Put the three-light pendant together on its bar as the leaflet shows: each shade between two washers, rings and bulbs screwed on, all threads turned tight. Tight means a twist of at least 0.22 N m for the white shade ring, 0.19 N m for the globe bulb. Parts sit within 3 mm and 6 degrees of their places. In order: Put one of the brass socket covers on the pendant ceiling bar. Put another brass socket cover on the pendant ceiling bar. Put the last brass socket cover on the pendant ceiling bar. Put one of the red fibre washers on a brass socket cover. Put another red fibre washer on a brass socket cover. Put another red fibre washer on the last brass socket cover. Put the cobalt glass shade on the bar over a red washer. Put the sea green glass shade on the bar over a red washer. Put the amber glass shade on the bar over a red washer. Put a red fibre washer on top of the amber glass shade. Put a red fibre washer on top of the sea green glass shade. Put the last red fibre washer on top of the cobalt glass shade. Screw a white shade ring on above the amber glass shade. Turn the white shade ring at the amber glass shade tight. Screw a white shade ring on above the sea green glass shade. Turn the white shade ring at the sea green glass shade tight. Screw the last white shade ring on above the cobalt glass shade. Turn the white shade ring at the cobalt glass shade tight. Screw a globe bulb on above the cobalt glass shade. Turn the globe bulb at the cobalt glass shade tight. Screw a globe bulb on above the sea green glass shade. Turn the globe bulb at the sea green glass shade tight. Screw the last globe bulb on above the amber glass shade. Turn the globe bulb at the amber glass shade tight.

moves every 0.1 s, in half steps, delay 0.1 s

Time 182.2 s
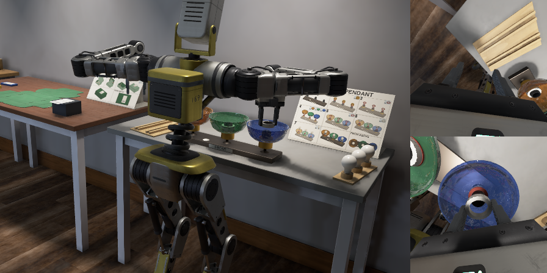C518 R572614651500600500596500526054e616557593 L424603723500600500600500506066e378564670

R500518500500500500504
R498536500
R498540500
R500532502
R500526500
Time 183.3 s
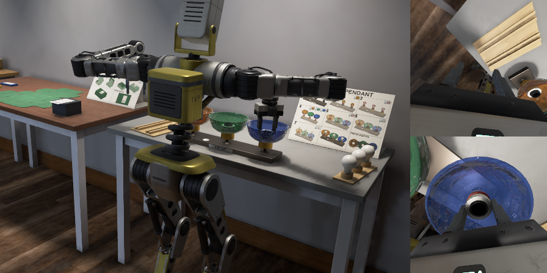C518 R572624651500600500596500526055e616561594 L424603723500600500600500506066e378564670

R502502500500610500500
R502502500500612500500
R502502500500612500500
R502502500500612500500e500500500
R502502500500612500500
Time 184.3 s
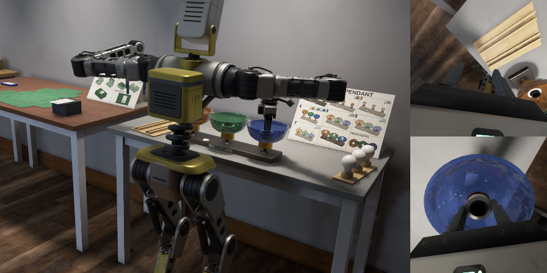C518 R572624651500600500495500400055e616563594 L424603723500600500600500506066e378564670

R502502500500612500500
R502502500500612500500
R502502500500612500500
R500502500500612500500e500502500
R500502500500612500500
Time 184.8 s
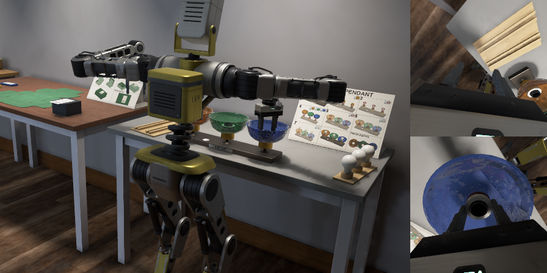C518 R572624651500600500407500463055e616564593 L424603723500600500600500506066e378564670

R500502500500610500500
R500502500500610500500e500502500
R500502500500612500500
R500502500500612500500
R500502500500612500500
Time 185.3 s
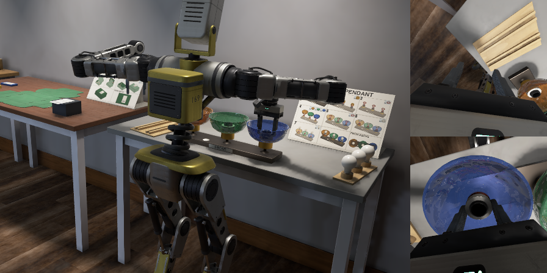C518 R572624651500600500421500562055e616565593 L424603723500600500600500506066e378564670

R500502500500610500500e500502500
R500502500500610500500
R500502500500612500500
R500502500500604500500
R500502500500564500500
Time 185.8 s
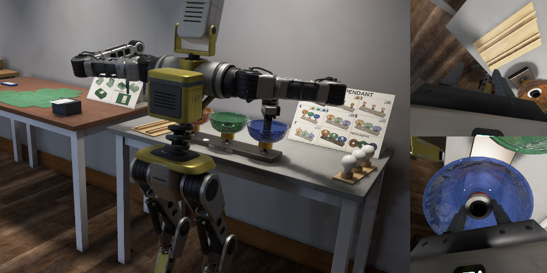C518 R571624651500600500513500599055e615566593 L424603723500600500600500506066e378564670

R500502500500524500500
hold
hold
R500502500500498500512
hold
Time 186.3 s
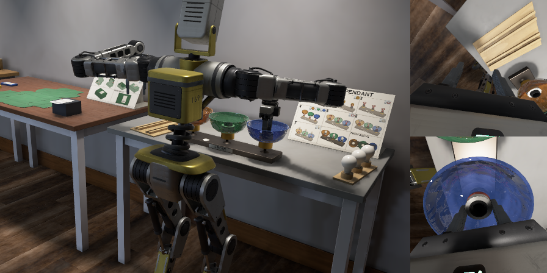C518 R572624651500600500542500591055e615567593 L424603723500600500600500506066e378564670

hold
hold
R500498500500492500500e500492502
R500498500500452500500e500492502
R500500500500410500500
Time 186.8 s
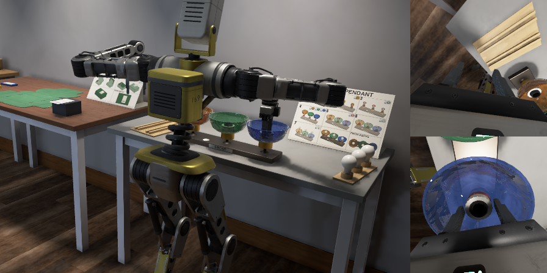C518 R572624651500600500539500592067e615566593 L424603723500600500600500506066e378564670

R500502500500390500500
R502500500500386500500e503492496
R502500500500386500500
R500500500500386500500
R500500500500386500500
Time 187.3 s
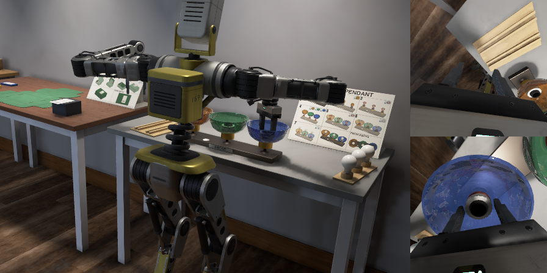C518 R572624651500600500447500585067e615565593 L424603723500600500600500506066e378564670

R500500500500386500500
R500500500500386500500e502490498
R500500500500384500500
R500498500500384500500
R500500500500386500500
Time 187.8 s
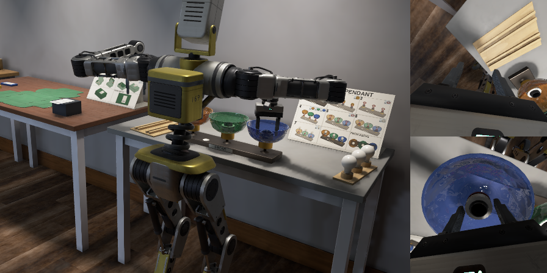C518 R572624651500600500400500494067e616564594 L424603723500600500600500506066e378564670

R500500500500386500500
R500500500500386500500e500492502
R500500500500386500500
R500500500500386502500
R500498500500386502500
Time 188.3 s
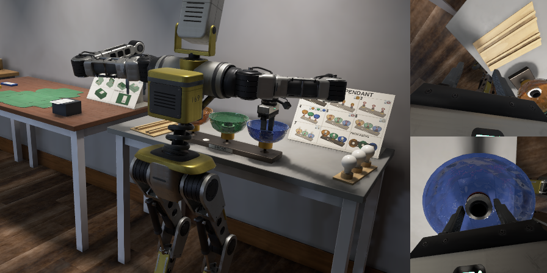C518 R572624651500600500448500415067e616563594 L424603723500600500600500506066e378564670

R500498500500386500500
R500500500500384500500e500494502
R500500500500384500500
R500500500500386500500
R500500500500394500483
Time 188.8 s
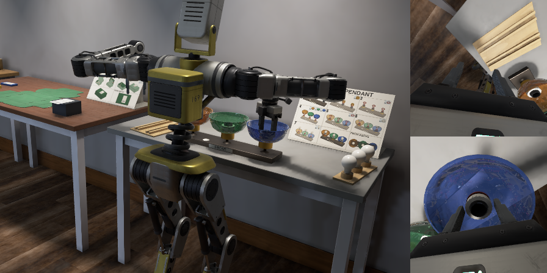C518 R572624651500600500550500414067e616562594 L424603723500600500600500506066e378564670

R500500500500432500500e500494502
hold
hold
R500500500500508500493
R500500500500548500500
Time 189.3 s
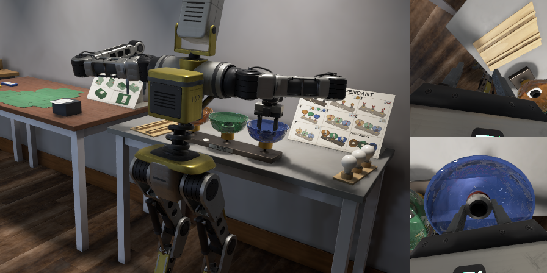C518 R572624651500600500591500459055e616561594 L424603723500600500600500506066e378564670

R500500500500590500500
R500500500500610500500
R500502500500614500500e500502500
R500502500500616500500
R500502500500616500500
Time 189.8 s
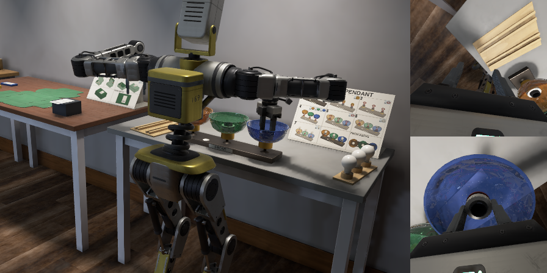C518 R572624651500600500537500407055e616563594 L424603723500600500600500506066e378564670

R500502500500614500500e500502500
R500502500500614500500
R500502500500614500500
R500502500500616500500
R500502500500616500500e500502500
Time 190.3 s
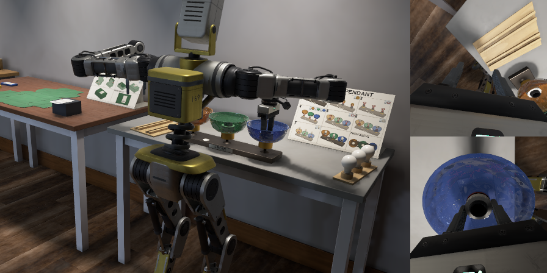C518 R572624651500600500436500423055e616564594 L424603723500600500600500506066e378564670

R500502500500614500500
R500502502500614500500
R500502502500614500500e502502498
R500502502500614500500
R500502500500616500500
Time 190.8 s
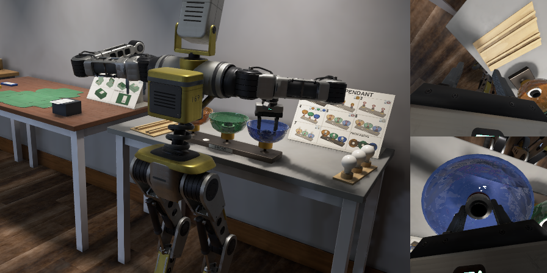C518 R572624651500600500402500519055e616564594 L424603723500600500600500506066e378564670

R500502500500616500500
R502502502500614500500e500502500
R502502502500614500500
R502502500500616500500
R502502500500616500500
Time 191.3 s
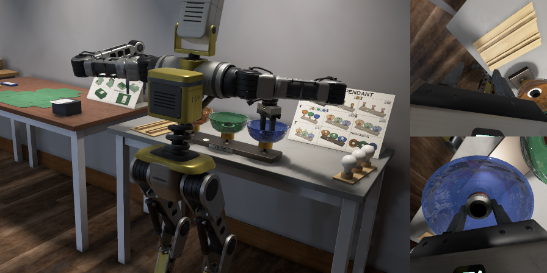C518 R572625651500600500460500592055e615566594 L424603723500600500600500506066e378564670

R502502500500606500500e500502498
R502500500500566500500
R502500500500524500500
hold
hold
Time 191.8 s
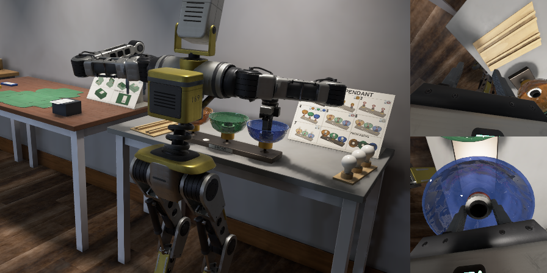C518 R572625651500600500541500591055e615566593 L424603723500600500600500506066e378564670

R502500500500500500511
hold
hold
hold
R498500500500492500500
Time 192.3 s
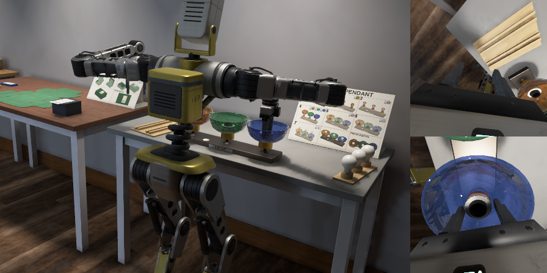C518 R572625651500600500541500591066e615566593 L424603723500600500600500506066e378564670

R500500500500452500500
R500500500500410500500
R500500500500390500500e502492498
R500500500500386500500
R500500500500384500500
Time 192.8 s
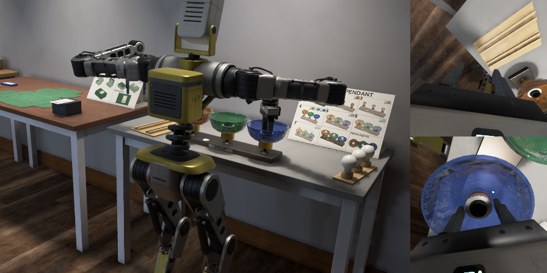C518 R572625651500600500476500597066e615566593 L424603723500600500600500506066e378564670

R500500500500386500500
R500500500500386500500e502492498
R500500500502386500500
R500500500500386500500
R500500500500384500500
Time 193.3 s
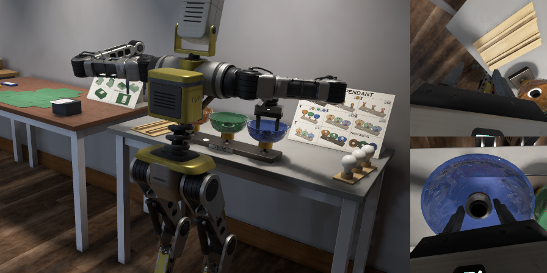C518 R572625651500600500403500526066e616564593 L424603723500600500600500506066e378564670

R500500502500384500500
R500500500500386500500e500492502
R500500500500386500500
R500500500500386500500
R500500500500386500500
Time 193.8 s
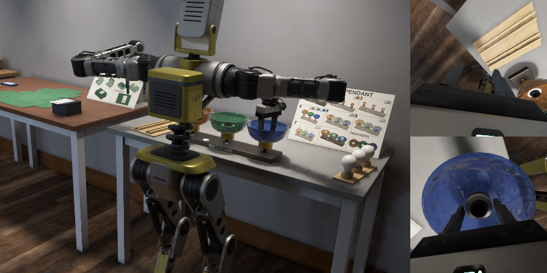C518 R572625651500600500424500435066e616563594 L424603723500600500600500506066e378564670

R500500500500386500500e500492502
R500500500500386500500
R500500500500384500500
R500500500500384500500
R500500500500386500500
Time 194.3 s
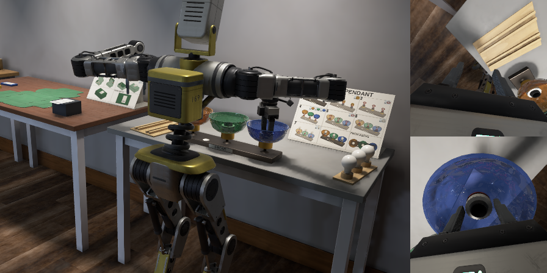C518 R572625651500600500531500405066e616563594 L424603723500600500600500506066e378564670

R500500500498386500500e502490502
R500500500498394500483
R500498500500434500500
R500498500500476500500
hold
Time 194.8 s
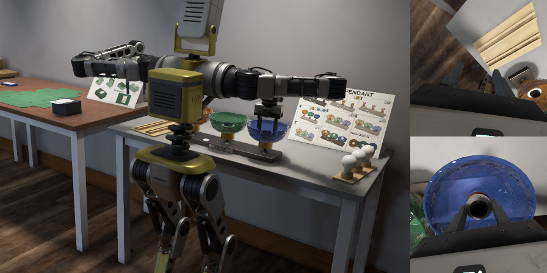C518 R572625651500600500591500458055e616561594 L424603723500600500600500506066e378564670

R500500500500508500493
R500500500500548500504
R500500500500590500500
R500500500500610500500
R500500500500614500500e500502500
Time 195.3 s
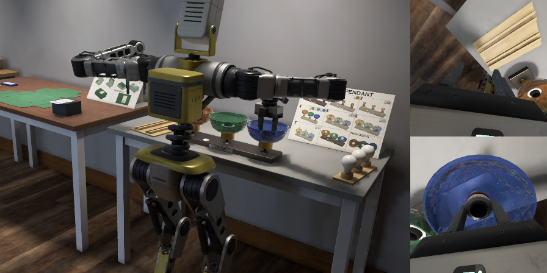C518 R572625651500600500564499423054e616562594 L424603723500600500600500506066e378564670

R500500500500616500500
R500500500500616500500
R500500500500614500500
R500500500500614500500e500496500
R500500500500614500500
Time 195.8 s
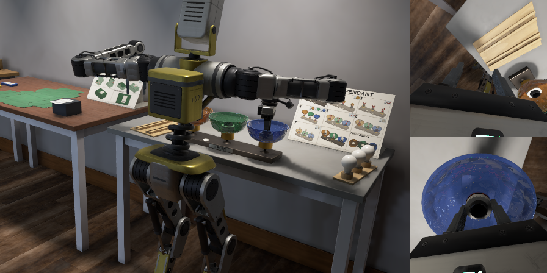C518 R572625651500600499464499407054e616564594 L424603723500600500600500506066e378564670

R500500502500614500500
R500500502500616500500
R500500502500616500500
R500500502500614500500
R500500502500614500500e500502500
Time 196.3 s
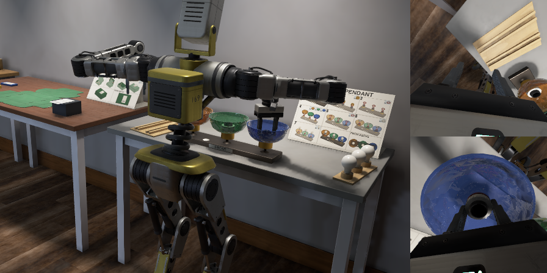C518 R572625650499600500401499487054e616564593 L424603723500600500600500506066e378564670

R500500502500614500500
R502500502500616500500
R502500502500616500500e500500500
R502500502500614500500
R502500502500614500500
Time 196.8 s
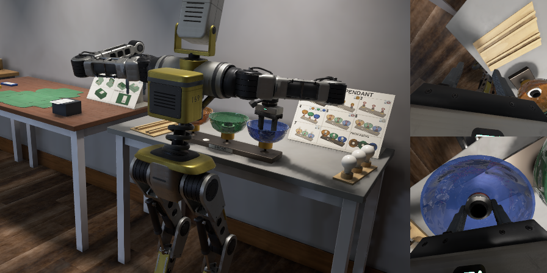C518 R571625651499600500433499574054e615565593 L424603723500600500600500506066e378564670

R502500502500616500500
R502500500500616500500
R502500500500606500500e500502498
R502500500500566500500
R502500500500524500500
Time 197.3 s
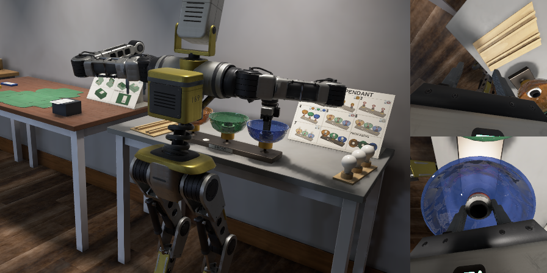C518 R571625651500600500537500593054e615567593 L424603723500600500600500506066e378564670

hold
hold
R502500500500500500512
hold
hold
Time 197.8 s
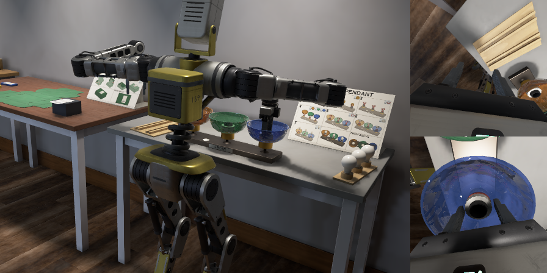C518 R572625651500600500541500591066e615567593 L424603723500600500600500506066e378564670

hold
R500500500500492500500
R500500500500452500500
R500500500500408500500
R500500500500386500500e500494502
R500500500500384500500
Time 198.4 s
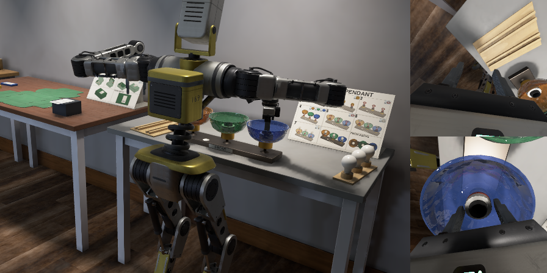C518 R572625651500600500507500600066e615567593 L424603723500600500600500506066e378564670

R500500500500384500500
R498500500500384500500e499494504
R498500500500382500500
R500500500500382500500
R502500500500384500500
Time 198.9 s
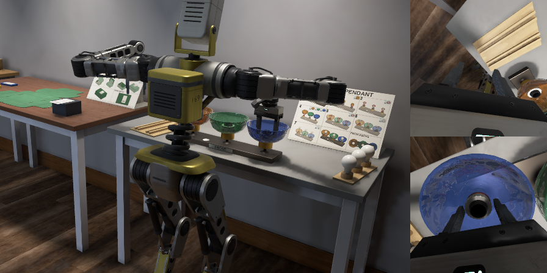C518 R572625651500600500415500553066e615565594 L424603723500600500600500506066e378564670

R500500500500384500500e502488500
R500500500500384500500
R500498500500384500500
R500500500500382500500
R500500500500382500500
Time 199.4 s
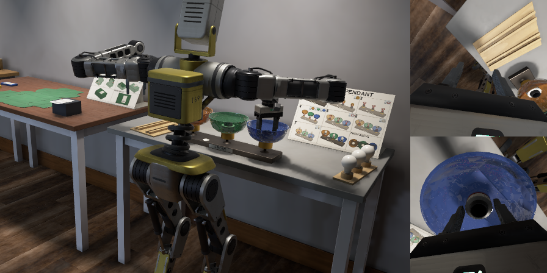C518 R572625651500600500414500449066e616564594 L424603723500600500600500506066e378565670

R500500500500384500500e500490502
R500500500500384500500
R500500500500384500500
R500500500500384500500
R500500500500382500500
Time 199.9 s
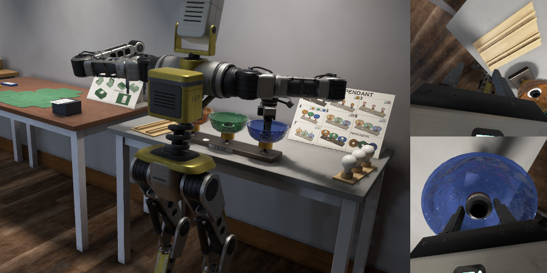C518 R572625651500600500505500400066e616563594 L424603723500600500600500506066e378564670

R500500500500382500500
R500500500500384500500e500490502
R500500500500384500500
R500500500498384500500
R500500500498392500484
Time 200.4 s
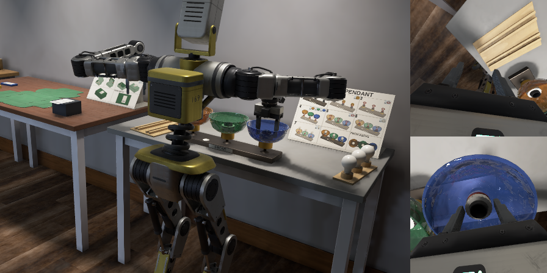C518 R572625651500600500586500449066e616561594 L424603723500600500600500506066e378564670

R500500500500432500500
R500500500500474500500
hold
R500500500500500500495
hold
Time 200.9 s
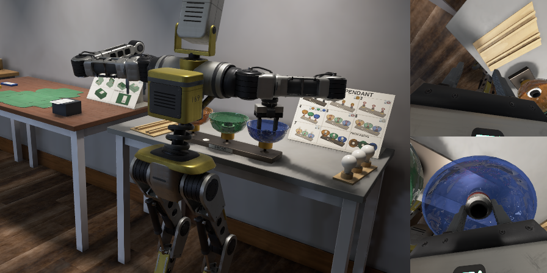C518 R572625651500600500599500510055e616562594 L424603723500600500600500506066e378564670

hold
R500500500500548500500
R500500500500596500500
R500500500500614500500e503498496
R500500500500614500500
R500500500500614500500
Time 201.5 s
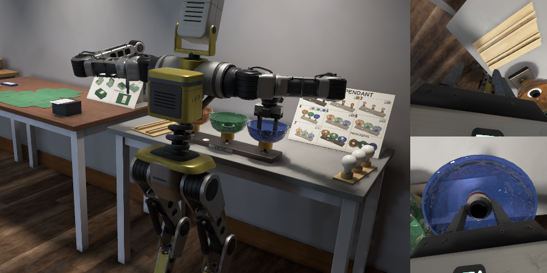C518 R572625651500600500590500456055e616562594 L424603723500600500600500506066e378564670

R500500500500614500500
R500500500500614500500
R500500500500614500500e500498500
R500500500500614500500
R500500500500614500500
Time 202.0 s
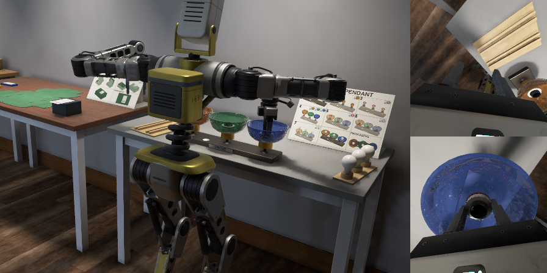C518 R572625651500600500505500400055e616563594 L424603723500600500600500506066e378564670

R500500500500614500500
R500500500500614500500
R500500502500614500500e500502500
R500500502500614500500
R500500502500614500500
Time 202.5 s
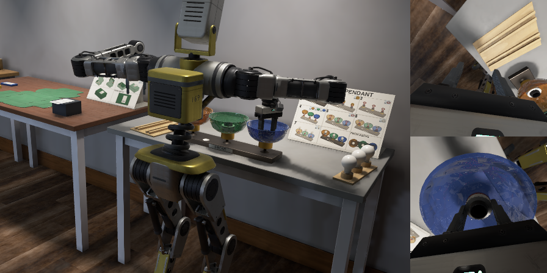C518 R572626651500600500410500456055e616564593 L424603723500600500600500506066e378564670

R500500502500614500500
R500500502500614500500e500498502
R500500502500614500500
R502500502500614500500
R502500502500612500500
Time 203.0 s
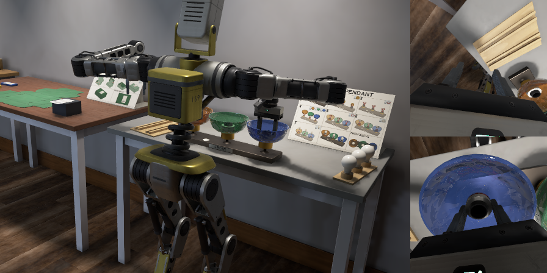C518 R572626651500600500418500558055e615565593 L424603723500600500600500506066e378564670

R502500502500602500500
R502500502500588500500
R502500500500566500500e500498500
R502500500500544500500
R502500500500524500500
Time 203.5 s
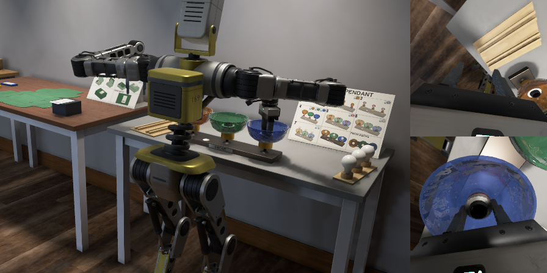C518 R572626651500600500482500598055e615567593 L424603723500600500600500506066e378564670

hold
R500500500500506500500
hold
R500500500500504500512
hold
hold
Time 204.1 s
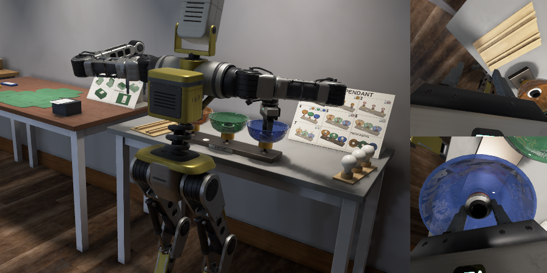C518 R572626651500600500489500599066e615566593 L424603723500600500600500506066e378564670

hold
R500496500
R500472500
R502444498500494500508
R511428492500456500500
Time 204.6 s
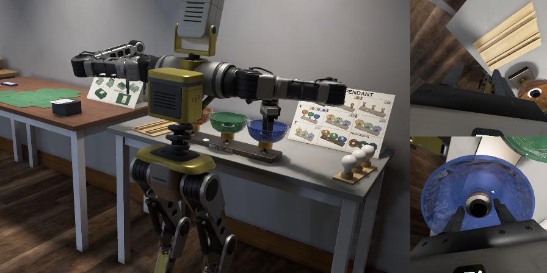C518 R572625651500600500490500599067e616565593 L424603723500600500600500506066e378564670

R523428483500416500500
R541444470500398500500
R555466460498396500500
R564484453498398500500
R570498452500400500500
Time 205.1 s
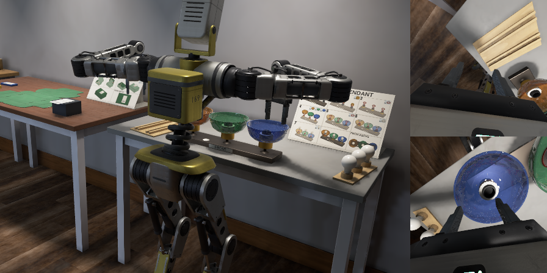C518 R580608645500600500428500569075e616560582 L424603723500600500600500506066e378564670

R573506448500404500500
R575512445500406500500
R577514443500408500500
R579516443500408498500
R581518444500406498500
